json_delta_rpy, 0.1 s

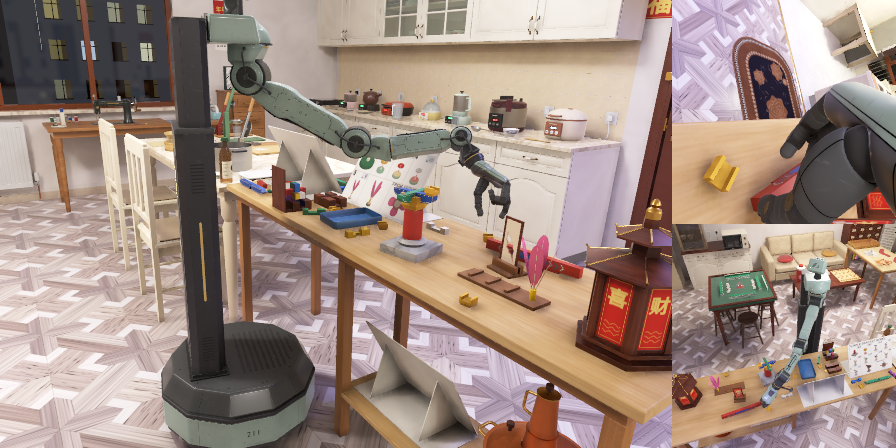R 773 -420 105, -22 -31 -93, 81 -58 0, 29, tips 20 23 149, 20 90 150, 8 53 89, -13 48 80. Base. Camera -231 -1714 556, 32 89 -31, 94 -33 2

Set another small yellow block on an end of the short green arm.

{"arm": {"position": {"x": 0.0, "y": 0.0, "z": -9.5}}}
